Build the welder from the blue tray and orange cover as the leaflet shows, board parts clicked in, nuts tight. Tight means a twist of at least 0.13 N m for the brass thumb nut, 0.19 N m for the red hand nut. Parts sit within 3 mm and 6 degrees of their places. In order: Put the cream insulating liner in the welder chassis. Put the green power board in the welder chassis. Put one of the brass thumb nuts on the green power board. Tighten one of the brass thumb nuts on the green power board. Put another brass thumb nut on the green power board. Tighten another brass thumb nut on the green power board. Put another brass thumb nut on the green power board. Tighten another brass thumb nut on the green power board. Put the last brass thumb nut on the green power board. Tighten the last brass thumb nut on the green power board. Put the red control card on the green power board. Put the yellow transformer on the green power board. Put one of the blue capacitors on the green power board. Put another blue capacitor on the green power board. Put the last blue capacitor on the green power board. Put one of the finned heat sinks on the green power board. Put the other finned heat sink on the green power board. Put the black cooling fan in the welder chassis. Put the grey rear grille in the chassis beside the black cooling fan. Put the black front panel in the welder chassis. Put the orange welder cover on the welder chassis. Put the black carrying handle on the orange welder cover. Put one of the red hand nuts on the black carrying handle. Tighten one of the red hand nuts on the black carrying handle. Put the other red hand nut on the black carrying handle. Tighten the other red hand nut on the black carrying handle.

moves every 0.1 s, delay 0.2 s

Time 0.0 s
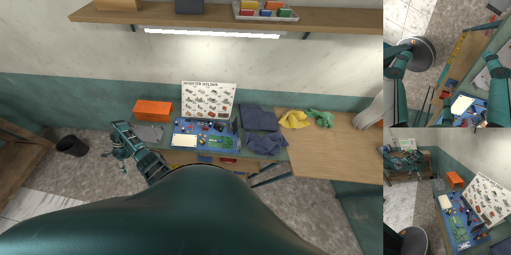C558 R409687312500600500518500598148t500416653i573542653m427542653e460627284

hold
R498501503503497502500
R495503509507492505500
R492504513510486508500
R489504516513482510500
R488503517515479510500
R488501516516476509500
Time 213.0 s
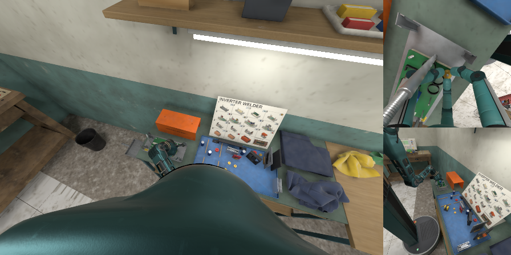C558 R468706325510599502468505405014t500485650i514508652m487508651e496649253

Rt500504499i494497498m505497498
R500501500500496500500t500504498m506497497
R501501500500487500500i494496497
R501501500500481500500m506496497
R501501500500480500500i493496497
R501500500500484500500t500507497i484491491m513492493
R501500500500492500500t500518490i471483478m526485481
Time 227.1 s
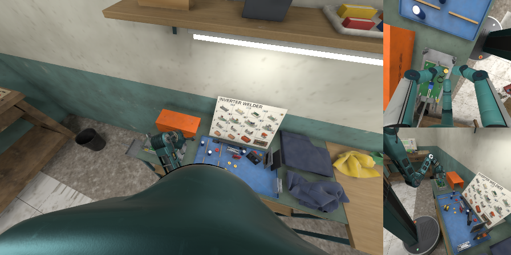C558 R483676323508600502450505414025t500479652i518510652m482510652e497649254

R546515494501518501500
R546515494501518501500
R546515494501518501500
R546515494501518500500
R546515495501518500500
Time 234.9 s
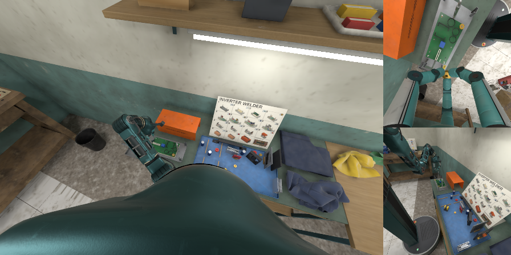C558 R440664335501600500463501407011t500486651i511506651m488507651e473638276

R491535501
R499530500
R501518500501500501500
R501506500i470483476m532480473
Ri470483476m532480473
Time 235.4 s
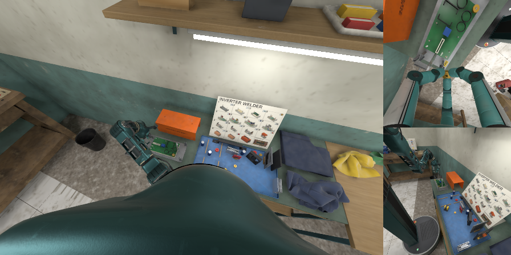C558 R429676336501600500471500404011t500486651i511506651m488507651e469636276

Ri470483476m531480473
R501501500i470483476m531480473
R501505500i470483476m531480473e500505500
R500511500i470483476m532480473e500512501
R500518500i470483476m532480473e500518500
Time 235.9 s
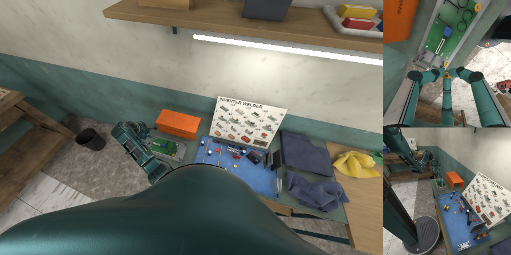C558 R429678337500600501471501404011t500486651i511506651m488507651e470637275

R500524501i470483476m532480473e501520500
R500526500i470483476m531480473e501521500
R500523500i470483476m531480473e501521500
R500520500m531480473e500521500
R501519500m531480473e500521500
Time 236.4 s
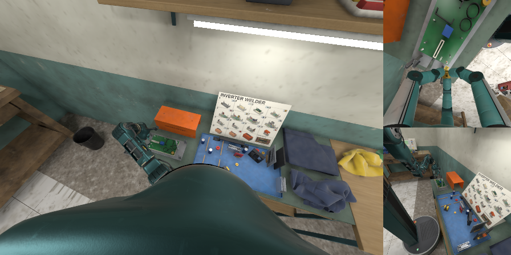C558 R429680337500600500471500404011t500486651i511506651m488507651e470636275

R500519500t500525483i470483476m531480473e500521500
R500516500i470483476m531480473e499520501
R500508500i470483476m532480473e499514501
Rt500526483i469483475m533479472
Rt499527482i468482473m534479469
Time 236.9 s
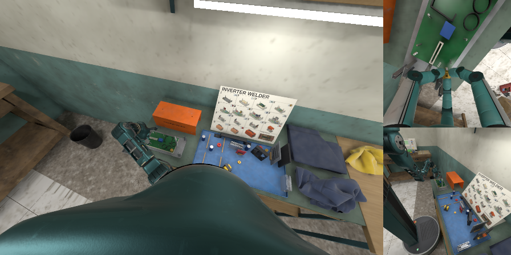C558 R429679337500600500471501404011t500486650i511506651m487507651e470636275

Rt499528481i467482472m535478468
Rm534478468
Rm534478468
Rm534478468
Rm534478468
Ri467482472m534478468
Ri467482472m535478468
Ri467482472m535478468
Ri467482472m534478468
Ri467482472m534478468
R500502499i467482472m534478468
R500504499t499528481i467482472m534478468
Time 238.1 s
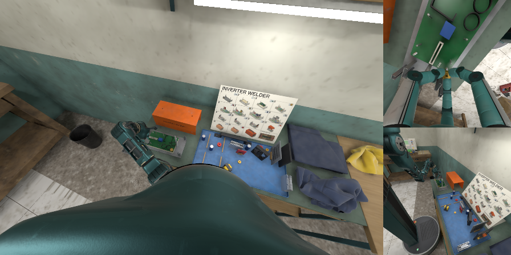C558 R429678337500600500471501404011t500486650i511506651m488507651e470637275

R500505499t499528481i467482472m535478468
R500505499499500501500t499528481i467482472m535478468
R500505500t499528481i467482472m534478468
R500504500500500500500t499528481i467482472m534478468
R500503500i467482473m534478469
